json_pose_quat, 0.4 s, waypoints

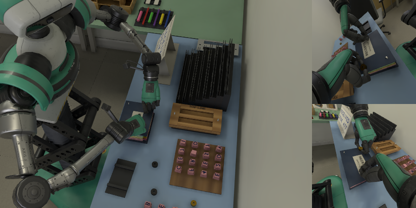R 332 -48 78, -30 30 -91, 70 71 1, 0, tips 16 43 124, 24 50 125, 5 45 121, -10 43 56, -22 42 51. L 378 68 62, 1 2 -100, -12 99 1, 8, tips 21 -29 106, 18 -63 106, 6 -43 69, -10 -40 62, -21 -40 55. Base. Camera 562 -761 1184, -11 60 -79, 98 18 0
{"right": {"position": [0.332, -0.048, 0.078], "rotation": [0.199, -0.368, -0.904, -0.085], "gripper": 0.000, "thumb": [0.016, 0.043, 0.124], "index": [0.024, 0.050, 0.125], "middle": [0.005, 0.045, 0.121], "ring": [-0.010, 0.043, 0.056], "little": [-0.022, 0.042, 0.051]}, "left": {"position": [0.378, 0.068, 0.062], "rotation": [0.005, -0.062, 0.998, 0.008], "gripper": 0.008, "thumb": [0.021, -0.029, 0.106], "index": [0.018, -0.063, 0.106], "middle": [0.006, -0.043, 0.069], "ring": [-0.010, -0.040, 0.062], "little": [-0.021, -0.040, 0.055]}, "base": [0.000, 0.000, 0.000]}

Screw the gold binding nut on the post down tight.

{"right": {"position": [0.331, -0.050, 0.070], "rotation": [0.202, -0.369, -0.903, -0.082], "gripper": 0.001, "thumb": [0.016, 0.057, 0.118], "index": [0.021, 0.042, 0.122], "middle": [0.005, 0.043, 0.121], "ring": [-0.010, 0.042, 0.057]}, "left": {"position": [0.380, 0.068, 0.062], "rotation": [0.002, -0.268, 0.963, 0.003], "gripper": 0.013, "thumb": [0.019, -0.026, 0.106], "index": [0.018, -0.065, 0.106], "middle": [0.006, -0.043, 0.070], "little": [-0.020, -0.040, 0.055]}, "base": [0.000, 0.001, 0.001]}
